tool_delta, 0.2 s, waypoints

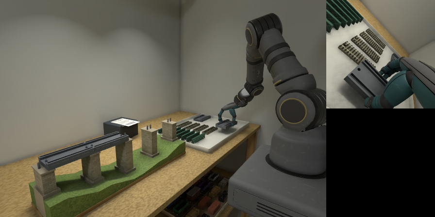R 314 294 949, -2 100 2, -68 -3 74, 50, tips 13 8 104, 17 71 105, 3 71 105. Base. Camera 1181, 0 23 97, 100 1 0

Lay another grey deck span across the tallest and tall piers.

R551516475500500498485t502528494i500480497m500490498 B500500500
